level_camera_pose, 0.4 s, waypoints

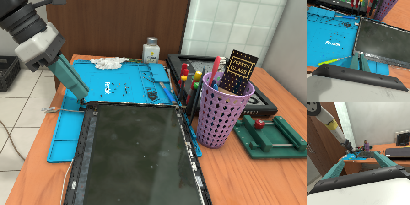R -541 87 94, 83 7 55, 55 -1 -84, 110. L -127 280 455, 57 82 6, 10 0 -100, 8. Camera 343, 6 54 84, 99 -12 0
R365522273583507555555499416110 L468570364557582506510500400008

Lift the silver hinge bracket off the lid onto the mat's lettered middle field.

R365522274583507555555499416110 L469566364557582506510500400000
